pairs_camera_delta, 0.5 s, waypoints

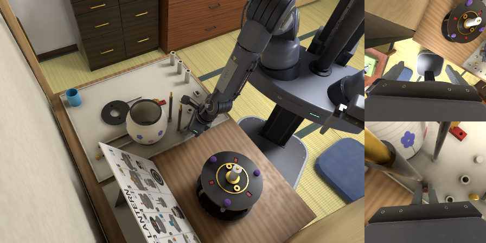R 16 34 1009, -45 41 80, 31 -76 57, 14. L 409 48 642, -7 58 81, -83 -48 28, 110. Base. Camera 861, 7 -58 -81

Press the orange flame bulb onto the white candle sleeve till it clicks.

R: position x=+7 y=-10 z=-30 rotation rx=+0.4 ry=-2.1 rz=-3.1 grip=-14 | L: position x=+0 y=+0 z=+0 | base forward=+0 left=+0 turn_left=+0.0
